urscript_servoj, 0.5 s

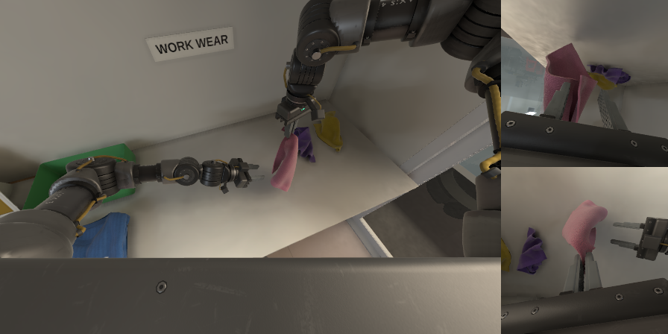R joints 114 16 -113 98 -71 21 133, 530 -130 347, 0 0 -100, -62 79 0, 5. L joints 56 30 -95 105 -9 -20 61, 493 -34 157, 33 -80 -50, 92 38 1, 45. Torso joints 842. Base. Head 0 56. Camera 121 0 746, 56 0 -83, 0 -100 0
servoj([1.9916, 0.2727, -1.9736, 1.7119, -1.2309, 0.3636, 2.3264]) # right
rq_move(244) # right
servoj([0.9749, 0.5179, -1.6512, 1.8270, -0.1553, -0.3405, 1.0639]) # left
rq_move(150) # left
set_torso([0.842])
set_base([0.000, 0.000, 0.0000])
set_head([-0.0012, 0.9766])

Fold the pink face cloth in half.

servoj([1.9892, 0.2712, -1.9741, 1.7108, -1.2304, 0.3617, 2.3297]) # right
rq_move(246) # right
servoj([0.9047, 0.4463, -1.6493, 1.8438, -0.0283, -0.5144, 1.0395]) # left
set_torso([0.844])
set_base([0.000, 0.000, 0.0001])
